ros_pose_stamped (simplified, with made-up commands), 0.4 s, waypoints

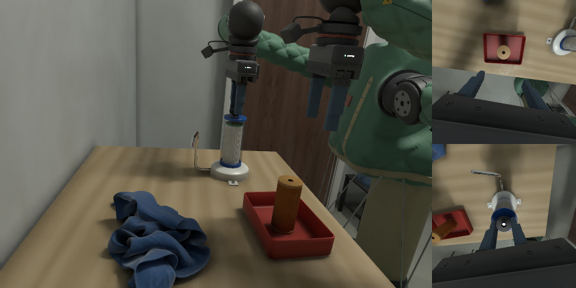R 632 328 186, 0 0 -100, 18 -98 0, 29. L 511 569 231, 0 0 -100, -1 -100 0, 81. Base. Camera 728 1070 339, -7 -94 -32, -100 4 8
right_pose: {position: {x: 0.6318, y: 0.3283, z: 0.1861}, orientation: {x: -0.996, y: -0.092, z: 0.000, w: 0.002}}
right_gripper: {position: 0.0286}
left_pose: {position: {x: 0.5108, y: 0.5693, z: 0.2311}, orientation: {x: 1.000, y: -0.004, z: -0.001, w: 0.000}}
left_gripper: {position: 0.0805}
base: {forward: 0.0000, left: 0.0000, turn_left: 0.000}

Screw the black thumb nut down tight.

right_pose: {position: {x: 0.6322, y: 0.3280, z: 0.1855}, orientation: {x: -0.938, y: 0.345, z: 0.000, w: 0.001}}
right_gripper: {position: 0.0006}
left_pose: {position: {x: 0.5109, y: 0.5692, z: 0.2312}, orientation: {x: 1.000, y: -0.004, z: 0.000, w: 0.001}}
